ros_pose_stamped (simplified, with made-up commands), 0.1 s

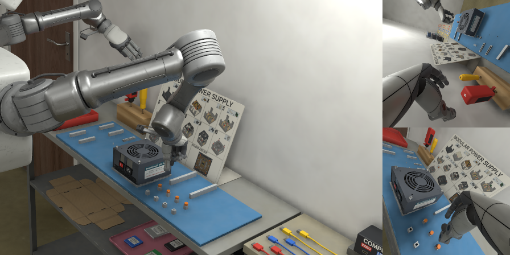R 567 -174 119, 0 1 -100, 88 48 0, 6, tips 17 35 122, 18 67 124, 7 47 81, -11 44 71. L 817 403 292, 64 -1 -77, 1 100 0, 61, tips 12 -12 134, 25 -89 136, 6 -90 136, -11 -91 131. Base. Camera -435 -1270 922, 64 65 -41, 74 -67 9
right_pose: {position: {x: 0.5671, y: -0.1738, z: 0.1194}, orientation: {x: -0.509, y: -0.861, z: -0.003, w: 0.001}}
right_gripper: {position: 0.0062}
right_thumb: {thumb_x: 0.0171, thumb_y: 0.0349, thumb_z: 0.1219}
right_index: {index_x: 0.0184, index_y: 0.0673, index_z: 0.1239}
right_middle: {middle_x: 0.0071, middle_y: 0.0473, middle_z: 0.0805}
right_ring: {ring_x: -0.0108, ring_y: 0.0436, ring_z: 0.0711}
left_pose: {position: {x: 0.8168, y: 0.4026, z: 0.2922}, orientation: {x: 0.002, y: 0.940, z: -0.003, w: 0.342}}
left_gripper: {position: 0.0614}
left_thumb: {thumb_x: 0.0122, thumb_y: -0.0119, thumb_z: 0.1344}
left_index: {index_x: 0.0246, index_y: -0.0890, index_z: 0.1356}
left_middle: {middle_x: 0.0064, middle_y: -0.0899, middle_z: 0.1356}
left_ring: {ring_x: -0.0113, ring_y: -0.0907, ring_z: 0.1314}
base: {forward: 0.0000, left: 0.0000, turn_left: 0.000}

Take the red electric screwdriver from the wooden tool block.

right_pose: {position: {x: 0.5669, y: -0.1738, z: 0.1195}, orientation: {x: -0.509, y: -0.861, z: -0.003, w: 0.001}}
right_gripper: {position: 0.0064}
right_thumb: {thumb_x: 0.0171, thumb_y: 0.0348, thumb_z: 0.1219}
right_index: {index_x: 0.0184, index_y: 0.0671, index_z: 0.1238}
right_middle: {middle_x: 0.0070, middle_y: 0.0475, middle_z: 0.0801}
right_ring: {ring_x: -0.0108, ring_y: 0.0435, ring_z: 0.0704}
left_pose: {position: {x: 0.8170, y: 0.4029, z: 0.2631}, orientation: {x: 0.001, y: 0.940, z: -0.001, w: 0.342}}
left_thumb: {thumb_x: 0.0119, thumb_y: -0.0122, thumb_z: 0.1344}
left_index: {index_x: 0.0246, index_y: -0.0886, index_z: 0.1353}
left_middle: {middle_x: 0.0065, middle_y: -0.0898, middle_z: 0.1355}
left_ring: {ring_x: -0.0113, ring_y: -0.0907, ring_z: 0.1313}
